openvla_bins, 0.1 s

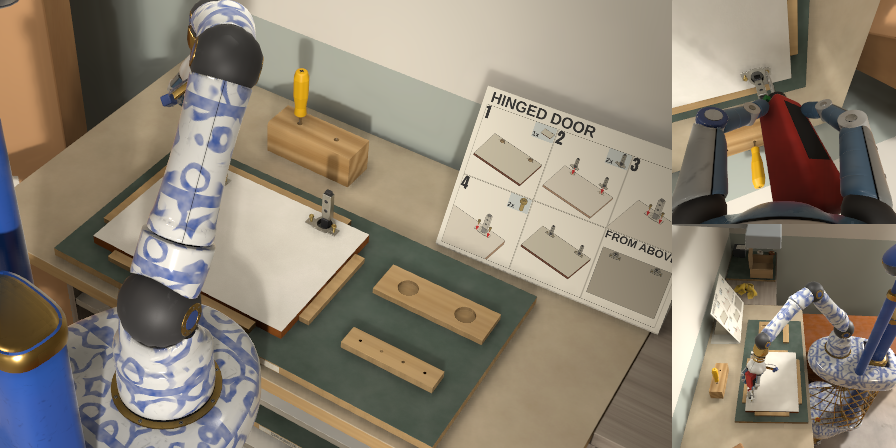R -238 -205 1993, -17 47 87, -31 -86 40, 43, tips 0 -28 145, 22 18 145, -28 14 146. Base. Camera 1411, 4 -73 -68

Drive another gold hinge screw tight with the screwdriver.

134 130 126 127 141 140 50 128 128 128 128 128 128 129 127 126 128 128 128
